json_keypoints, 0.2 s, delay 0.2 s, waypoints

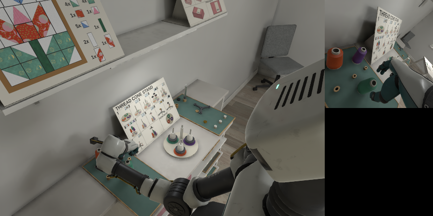R 539 -269 144, 0 0 -100, 19 -98 0, 60, tips 15 9 124, 24 84 125, 6 84 125, -10 40 67, -21 39 60. Base. Camera 77 228 941, 38 -70 -61, -87 -49 1
{"arm": {"points": [538.8, -268.5, 264.4, 531.4, -229.2, 144.3, 546.8, -307.9, 144.4], "thumb": [14.8, 9.1, 124.4], "index": [23.8, 84.1, 125.3], "middle": [6.2, 84.5, 124.9], "ring": [-10.1, 39.9, 66.5], "little": [-21.5, 38.9, 59.7]}, "base": [0.0, 0.0, 0.000]}

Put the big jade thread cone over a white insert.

{"arm": {"points": [538.3, -267.8, 255.5, 531.1, -229.2, 135.3, 545.6, -307.9, 135.8], "thumb": [14.9, 9.7, 124.3], "index": [23.7, 84.6, 125.2], "middle": [5.9, 84.3, 124.8], "little": [-21.5, 39.0, 59.4]}, "base": [0.0, 0.0, 0.001]}
